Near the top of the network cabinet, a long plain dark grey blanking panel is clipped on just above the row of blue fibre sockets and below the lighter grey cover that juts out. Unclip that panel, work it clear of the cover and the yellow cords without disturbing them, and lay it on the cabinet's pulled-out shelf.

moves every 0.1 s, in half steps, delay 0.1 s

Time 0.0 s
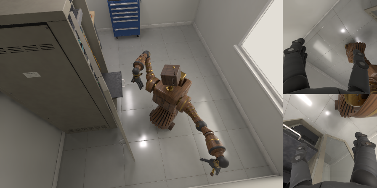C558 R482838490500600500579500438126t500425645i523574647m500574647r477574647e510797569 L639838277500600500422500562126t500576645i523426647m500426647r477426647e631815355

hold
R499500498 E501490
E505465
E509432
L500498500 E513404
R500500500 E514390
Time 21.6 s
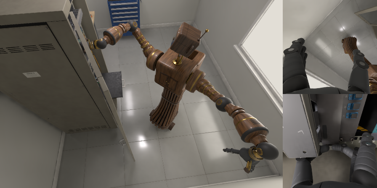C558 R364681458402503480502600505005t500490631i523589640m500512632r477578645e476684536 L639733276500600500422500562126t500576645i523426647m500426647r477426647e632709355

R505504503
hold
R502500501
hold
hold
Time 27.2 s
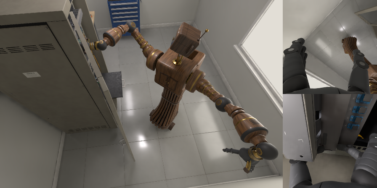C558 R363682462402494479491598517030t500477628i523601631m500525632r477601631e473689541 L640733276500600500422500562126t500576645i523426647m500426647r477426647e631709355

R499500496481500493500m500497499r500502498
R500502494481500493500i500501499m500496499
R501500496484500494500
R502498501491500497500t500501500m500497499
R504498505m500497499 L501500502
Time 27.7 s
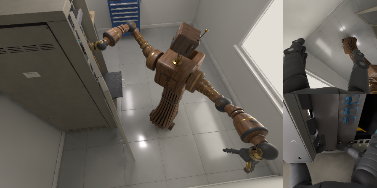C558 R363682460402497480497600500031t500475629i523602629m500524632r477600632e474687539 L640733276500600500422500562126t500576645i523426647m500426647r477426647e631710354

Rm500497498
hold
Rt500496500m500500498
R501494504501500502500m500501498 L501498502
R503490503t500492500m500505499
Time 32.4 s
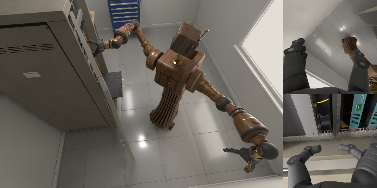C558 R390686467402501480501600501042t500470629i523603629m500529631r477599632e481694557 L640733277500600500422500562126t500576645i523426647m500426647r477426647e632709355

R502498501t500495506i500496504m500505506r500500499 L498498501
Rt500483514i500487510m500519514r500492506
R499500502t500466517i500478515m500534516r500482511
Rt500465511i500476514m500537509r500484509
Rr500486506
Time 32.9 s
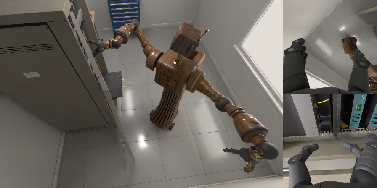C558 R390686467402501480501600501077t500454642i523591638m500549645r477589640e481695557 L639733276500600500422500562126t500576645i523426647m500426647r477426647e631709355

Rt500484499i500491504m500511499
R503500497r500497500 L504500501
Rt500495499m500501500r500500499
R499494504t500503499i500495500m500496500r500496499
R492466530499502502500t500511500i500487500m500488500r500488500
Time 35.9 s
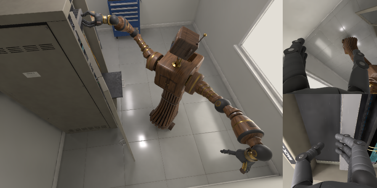C558 R384658518402486488486599498030t500475645i523523646m500523647r477523647e477728573 L640743276500600500422500562126t500576645i523426647m500426647r477426647e634716356

R500538500e500538500 L500538500e501538502
R502536499e502536499 L502536499e500540500
R502534499e504532501 L502534499e497542497
R501536502e502536499 L501538502e500540500
R501540502e500542500 L501540502e502538501
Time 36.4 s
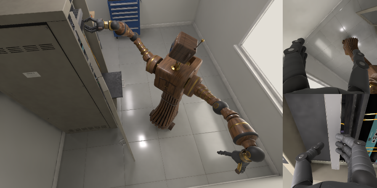C558 R384669518402486488486599498031t500475645i523523646m500523647r477523647e477739573 L640754276500600500422500562126t500576645i523426647m500426647r477426647e634726356

R501538502e502538499 L501538502e498542499
R500538500e502536499 L500536500e498542499
R500538500e500538500 L500538500e500538500
R500536500e500538500 L500538500e500538500
R501538502e498540501 L500540500e501538502
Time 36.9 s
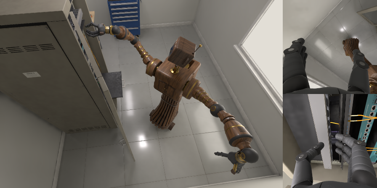C558 R384680519402486488486599498031t500475645i523523646m500523647r477523647e477750573 L640765276500600500422500562126t500576645i523426647m500426647r477426647e634737356

R501538502e500540500 L501538502e500538500
R500538500e502536499 L501536502e500540500
R500536500e502536499 L500536500e498540499
R500532500e504532501 L500534500e494542495
R500524500e515516500 L500524500e481558485
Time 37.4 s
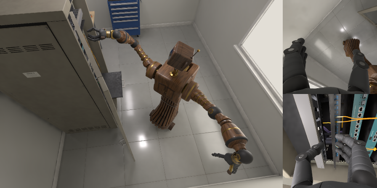C558 R384691519402486488486599498031t500475645i523523646m500523647r477523647e477761573 L640775276500600500422500562126t500576645i523426647m500426647r477426647e634748356

R502512499e513506500 L500512500e483542486
Le495512497
hold
hold
hold
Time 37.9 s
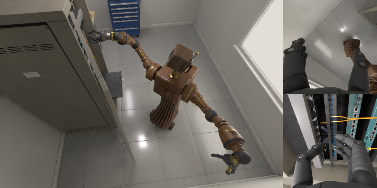C558 R384694518402486488486599498031t500475645i523523646m500523647r477523647e479762573 L640779276500600500422500562126t500576645i523426647m500426647r477426647e631756355

R494500500 L500500500
R472496496
R446492493
R436492490
R436492490501500502500
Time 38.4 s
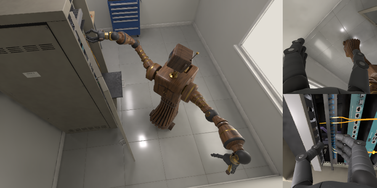C558 R378693518402486488486599498031t500475645i523523646m500523647r477523647e479758571 L640779277500600500422500562126t500576645i523426647m500426647r477426647e631755355

R446492493
R457494496t500504500i500496500m500496500r500496500
R470494497t500505499i500498500m500498500r500498500
R480496498t500515495i500493498m500492498r500492498
R491498498t500505498i500498499m500497499r500497499
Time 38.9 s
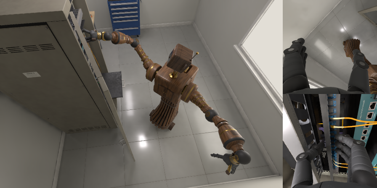C558 R364692516402486488486599499026t500477645i523521646m500521647r477521647e478749564 L639779276500600500422500562126t500576645i523426647m500426647r477426647e631755355

Rt500512496i500493498m500493498r500493498
R501500502t500495502i500501501m500502501r500502501
Rt500498502i500499501m500499501r500499501
Rt500499503i500498501m500498501r500498501
Rt500501502i500497501
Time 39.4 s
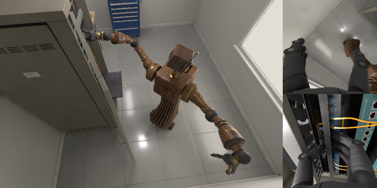C558 R363691516402486488486599499016t500484643i523518646m500517646r477517646e478749563 L639779276500600500422500562126t500576645i523426647m500426647r477426647e631756355

Rt500503501i500496500m500496500r500496500
Rt500504500i500496500m500496500r500496500
Rt500505500i500495500m500496500r500496500
Rt500505500i500496500m500496500r500496500
Rt500505500i500495500m500496500r500496500
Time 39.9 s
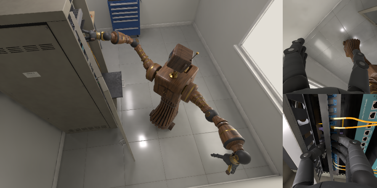C558 R363691516402486488486599499007t500487645i523512646m500512646r477512646e478749563 L639779276500600500422500562126t500576645i523426647m500426647r477426647e631756355

Rt500505500i500495500m500496500r500496500
Rt500504500i500495500m500495500r500495500
Rt500501500i500499500m500499500r500499500
Rt500512494i500494497m500494497r500494497
Rt500524485i500487493m500488493r500488493
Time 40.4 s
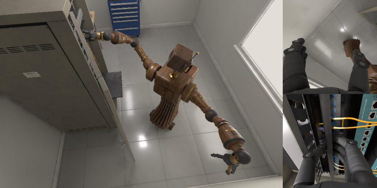C558 R363691516402486488486599499000t500491646i523508647m500508647r477508647e478749563 L639779276500600500422500562126t500576645i523426647m500426647r477426647e631756355

Rt500531478i500483491m500483491r500483491
Rt500529480
Rt500529480i500483491
hold
R502494501
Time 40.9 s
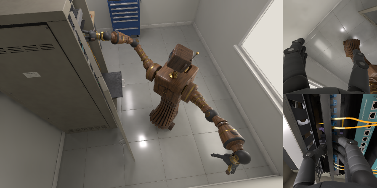C558 R363691516402486488486599499000t500494644i523507646m500507646r477507646e478749563 L639779276500600500422500562126t500576645i523426647m500426647r477426647e631756355

R502488501
R506484500
R508482500
R506486500
hold
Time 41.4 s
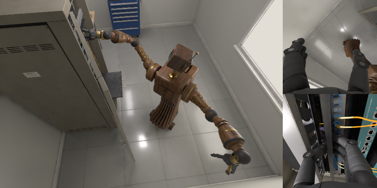C558 R364688516402486489486599499000t500494644i523507646m500507646r477507646e479746562 L639779276500600500422500562126t500576645i523426647m500426647r477426647e631756355

hold
hold
R501498502
R502496501
R509492502
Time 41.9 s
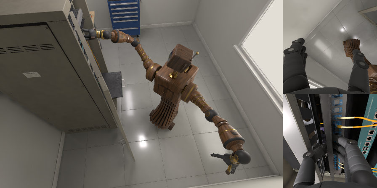C558 R364688516402486488486599498000t500494644i523507646m500507646r477507646e480746561 L639779276500600500422500562126t500576645i523426647m500426647r477426647e631756355

R520490502
R533488505
R546490507
R563492508
R576496510
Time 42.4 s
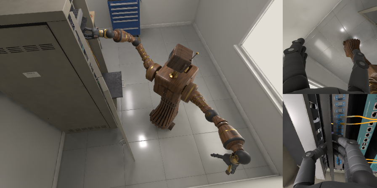C558 R372686517402485488486599499000t500494644i523507646m500507646r477507646e483746564 L639779276500600500422500562126t500576645i523426647m500426647r477426647e631756355

R583502510
R585508512
R578510510
R565510507
R537506504
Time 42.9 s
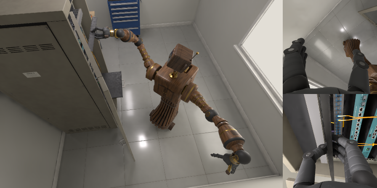C558 R394687520402485489485599498000t500494644i523507646m500507646r477507646e488755575 L640779277500600500422500562126t500576645i523426647m500426647r477426647e631756354

R511502501
Rt500528481m500483492r500483492
hold
hold
hold
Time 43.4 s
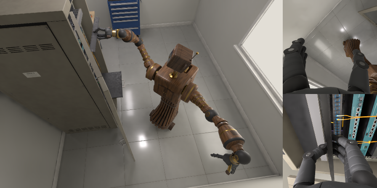C558 R397688520402486488486599499000t500494644i523507646m500507646r477507646e489758576 L639779276500600500422500562126t500576645i523426647m500426647r477426647e631755355

L502500501
R502504499 L502506499e500506500
R500512500e502512499 L500512500e498516499
R500518500e502518499 L500518500e498522499
R500524500e502524499 L500524500e500526500
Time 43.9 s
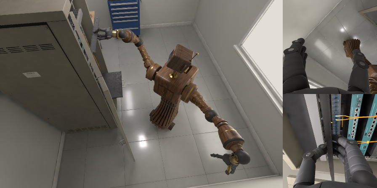C558 R397690520402486488486599499000t500494644i523507646m500507646r477507646e489759576 L640781276500600500422500562126t500576645i523426647m500426647r477426647e632757354

R502530501e502530499 L501530502e500532500
R502536501e502536499 L501536502e500538500
R500540500e500540500 L501542502e503536503
R500546500e496548501 L500548500e511530509
R500552500e490556503 L502552499e517524514
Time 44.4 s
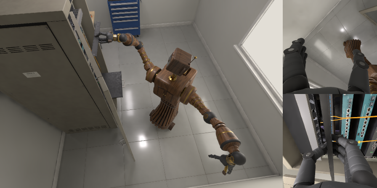C558 R397700520402486488486599499000t500494644i523507646m500507646r477507646e489769576 L639791277500600500422500562126t500576645i523426647m500426647r477426647e632766355

R501548502e492550502 L501548502e511530509
R501542502e498544501 L501542502e503538503
R502538499e502538499 L502540499e499542498
R502538499e502538499 L502540499e500540500
R502540499e502540499 L500542500e500540500
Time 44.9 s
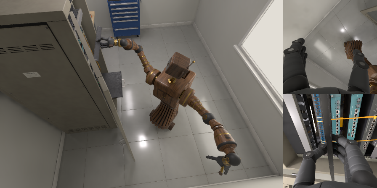C558 R397713520402485488486599499000t500494644i523507646m500507646r477507646e487782577 L639804276500600500422500562126t500576645i523426647m500426647r477426647e634775356

R500540500e502540499 L501542502e500542500
R501540502e502540499 L501540502e500542500
R501542502e500542500 L502542499e500540500
R502540499e500540500 L502540499e500540500
R502536499e502536499 L500538500e498540499
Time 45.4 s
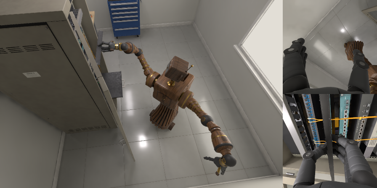C558 R397724520402486488486599499000t500494644i523507646m500507646r477507646e487794577 L639815276500600500422500562126t500576645i523426647m500426647r477426647e634787357

R502536499e502536499 L500536500e498540499
R501536502e502536499 L501538502e500538500
R501540502e500542500 L501542502e503538503
R500540500e500540500 L502542501e500542500
R500538500e502538499 L502538499e497544497
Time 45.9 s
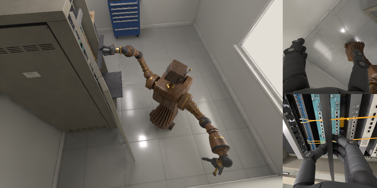C558 R397736520402485488486599499000t500494644i523507646m500507646r477507646e487805577 L639827277500600500422500562126t500576645i523426647m500426647r477426647e634798357

R502538499e502536499 L500536500e498542499
R502540499e500542500 L500542500e501538502
R501540502e500540500 L500542500e502538501
R501538502t500527482i500482491e502538499 L501538502e499542498
R500540500e502540499 L501538502e500542500
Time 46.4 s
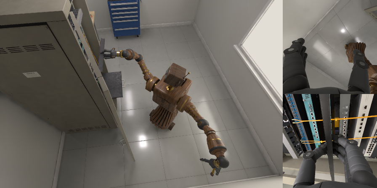C558 R397747520402486488486599499000t500494644i523507646m500507646r477507646e487816577 L639838276500600500422500562126t500576645i523426647m500426647r477426647e634809357

R502542499e500542500 L500544500e500542500
R502542499e498544501 L502544499e502542499
R501538502e500540500 L502540499e499542498
R501538502e500538500 L500538500e500540500
R500536500e504534499 L500536500e498540499
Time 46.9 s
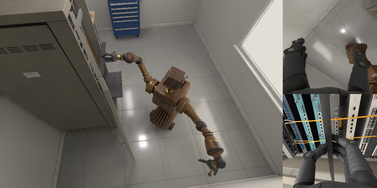C558 R397759520402485488486599499000t500494644i523507646m500507646r477507646e487828577 L640850276500600500422500562126t500576645i523426647m500426647r477426647e634821357

R500536500e502536499 L501536502e499540498
R502540499e500542500 L500542500e502538501
R502540499e500540500 L500542500e500540500
R501538502e502538499 L501538502e500540500
R501538502e502538499 L502538499e498542499
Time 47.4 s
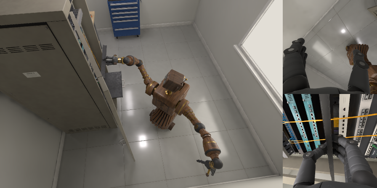C558 R397770520402485488486599499000t500494644i523507646m500507646r477507646e487839577 L639861276500600500422500562126t500576645i523426647m500426647r477426647e634832357

R500538500e500540500 L502540499e500540500
R500538500e500538500 L500540500e501538502
R502538499e502538499 L501538502e500540500
R502538501e504536499 L501536502e498544499
R500534500e508532498 L500534500e489550493
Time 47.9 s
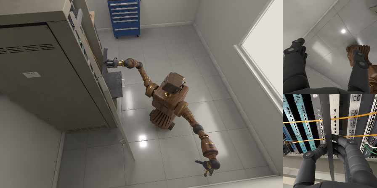C558 R397781520402485488486599499000t500494644i523507646m500507646r477507646e487850577 L640872277500600500422500562126t500576645i523426647m500426647r477426647e634843357

R500528500e513524496 L500530500e481560485
R500522500e510518499 L500524500e486544490
R502514501e502516499 L500516500e497522497
R502508501e498510501 L500508500e500508500
R501504502
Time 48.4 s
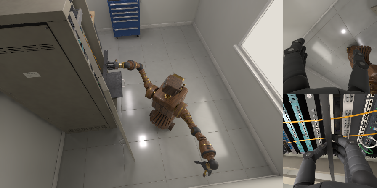C558 R397788520402485488486599499000t500494644i523507646m500507646r477507646e489857576 L639878277500600500422500562126t500576645i523426647m500426647r477426647e631855355

L502502499
hold
hold
hold
Rt500527483r500482491 E500503
E502521
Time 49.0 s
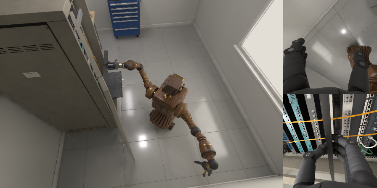C558 R397788520402486488486599499000t500494644i523507646m500507646r477507646e489857576 L640879277500600500422500562126t500576645i523426647m500426647r477426647e631855355

E505550
E508581
E509599
E509597
E507574
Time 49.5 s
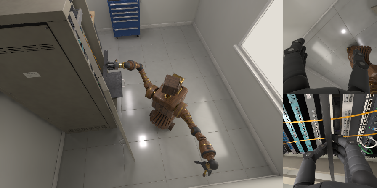C558 R397788520402486488486599499000t500494644i523507646m500507646r477507646e489857576 L640879277500600500422500562126t500576645i523426647m500426647r477426647e631855355

hold
Rm500484492
Rt500526483m500485492
Rm500484492
Rt500525483m500485492
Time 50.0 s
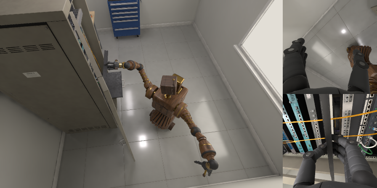C558 R397788520402486488486599499000t500494644i523507646m500507646r477507646e489857576 L640879276500600500422500562126t500576645i523426647m500426647r477426647e631855355

Rt500526483m500484492
Rt500525483m500485492
R500504500501500496500t500526483m500484492
R502512500501500489500t500525483m500485492
R502518501502500481500t500526483m500484492
R502526501503500472500
R502532500504500468500
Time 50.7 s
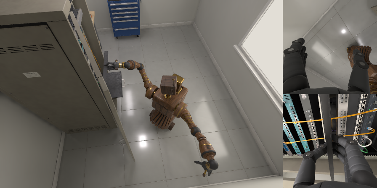C558 R397791520401494488494600499000t500493644i523507646m500507646r477507646e491855576 L640879277500600500422500562126t500576645i523426647m500426647r477426647e631855355

R500534500504500468500
R499536502504500466500
R498540500503500464500
R500540500503500464500
R500540500504500466500
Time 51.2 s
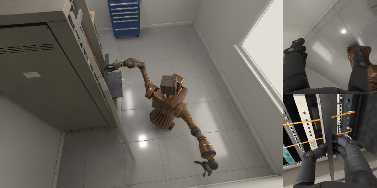C558 R397801520403522488522598503000t500493644i523507646m500507646r477507646e496846572 L640879276500600500422500562126t500576645i523426647m500426647r477426647e631855355

R498542499504500466500
R496544499504500466500
R494544499504500466500
R494546499503500464500
R494550499503500464500
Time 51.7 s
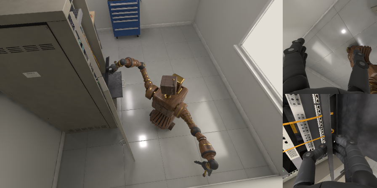C558 R396815520417556490555583507000t500493644i523507646m500507646r477507646e494840565 L640879276500600500422500562126t500576645i523426647m500426647r477426647e632855355

R494552499504500466500
R494556499504500466500
R492558500504500466500
R490560500504500466500
R489566499504500466500
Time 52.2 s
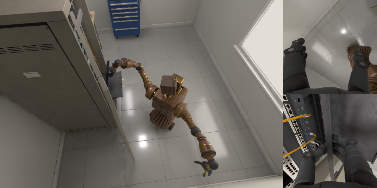C558 R395831520440580492579560509000t500493644i523507646m500507646r477507646e487838559 L640879276500600500422500562126t500576645i523426647m500426647r477426647e632855355

R485574498504500466500
R481580498504500466500
R479588499504500466500
R479594499505500470500
R483588498503500479500
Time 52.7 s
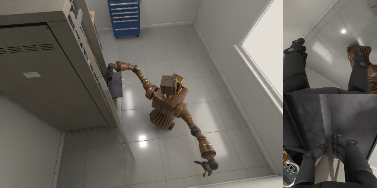C558 R391853519470595495595531511000t500493644i523507646m500507646r477507646e475842553 L640879276500600500422500562126t500576645i523426647m500426647r477426647e632855355

R489574499501500487500
R496554501
R500538500
R502526500
R500520500
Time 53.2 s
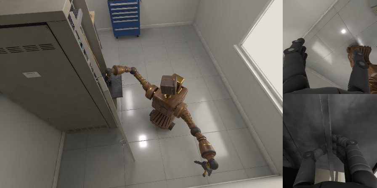C558 R388872519480598496597520512000t500493644i523507646m500507646r477507646e468853557 L640879277500600500422500562126t500576645i523426647m500426647r477426647e631855355

R500512500
R500504500
hold
hold
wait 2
R502500500t500522488i500485493m500486494r500486493
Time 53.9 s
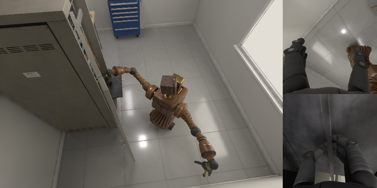C558 R388875519480598496597520511000t500493644i523507646m500507646r477507646e466857558 L640879276500600500422500562126t500576645i523426647m500426647r477426647e631855354

Rt500509496i500494498m500495498r500494498
Rt500499500i500501500m500501500r500501500
Rt500498500i500502500m500502500r500502500
hold
hold
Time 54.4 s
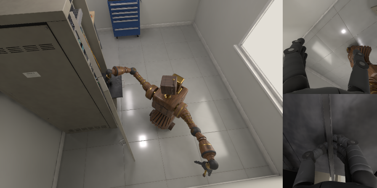C558 R388875519480598496597520511001t500491644i523509647m500509646r477509646e466857559 L640879276500600500422500562126t500576645i523426647m500426647r477426647e631855355

Rt500498499i500501499m500501499r500501499
R511500501501500498500i500502499m500502499r500501499
R521500503501500496500t500497500i500503500m500503500r500502500
R520498505t500495500i500503500m500504500r500504500
R516500504t500493501i500504501m500505501r500506501
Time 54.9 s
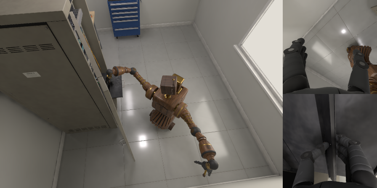C558 R391876519482598497598518512007t500488644i523512646m500512646r477512646e466858560 L640879276500600500422500562126t500576645i523426647m500426647r477426647e631855355

R511502501501500498500i500504501m500505501r500507501
R509502502501500496500t500495501i500504501m500504501r500506501
R511500501501500494500t500496500i500505500m500504500r500503500
R511500501501500494500t500496500i500505500m500503500
R509502502500500492500t500495500i500507500m500503500r500502500
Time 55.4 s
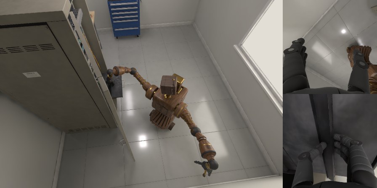C558 R394876520485599497598515512020t500481645i523518647m500519647r477519647e466860561 L640879276500600500422500562126t500576645i523426647m500426647r477426647e631855355

R508500500500500492500i500506499
R508500500501500494500t500495500i500509500m500505500r500504500
R507500502m500504500
Rt500498500i500501500
Ri500499501
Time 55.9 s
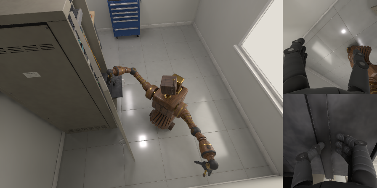C558 R396876520490600497599510512030t500475645i523525646m500523647r477522647e467859560 L640879276500600500422500562126t500576645i523426647m500426647r477426647e632855355

hold
R500500500
R500500500i500499500
R500488500i500498500
R502474500
R506450501499500506500i500499500
R509430502499500515500t500497500i500503500m500503500r500504500
